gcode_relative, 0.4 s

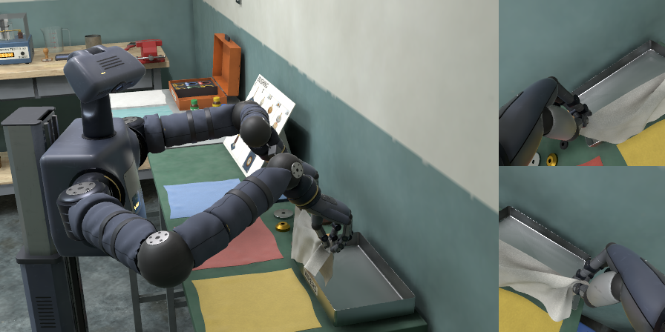R 577 -204 174, 0 9 -100, 97 24 2, 0, tips 15 40 123, 22 54 127, 5 58 127, -12 46 119, -27 49 109. L 532 -23 174, 4 -8 -100, -97 -24 -2, 0, tips 13 -45 122, 22 -52 126, 4 -53 126, -11 -45 119, -28 -49 110. Base. Camera 445 -1416 843, -3 93 -37, 100 2 -2

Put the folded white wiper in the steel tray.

T1 G91 G1 X21.5 Y3.2 Z-13.8 A-0.1 B-0.1 C0.3 S0.0
T2 G91 G1 X20.4 Y2.8 Z-13.5 A-0.2 B-0.3 C0.6 S0.0
